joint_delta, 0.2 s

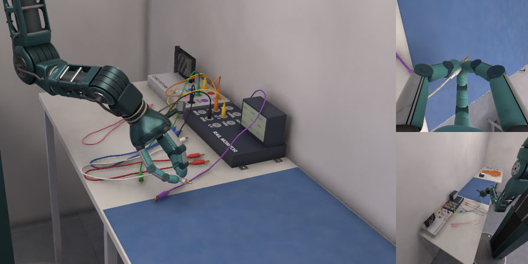R joints 92 5 98 36 -86 40, 146 -463 92, 8 -72 -69, -82 -44 37, 7, tips 0 -13 152, 7 4 151, -12 7 153. Torso joints 779. Base. Camera -589 -1072 677, 71 54 -45, 63 -77 6

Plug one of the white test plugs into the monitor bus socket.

R466494528526434455493t500503498i499500499m505496497 B500500500
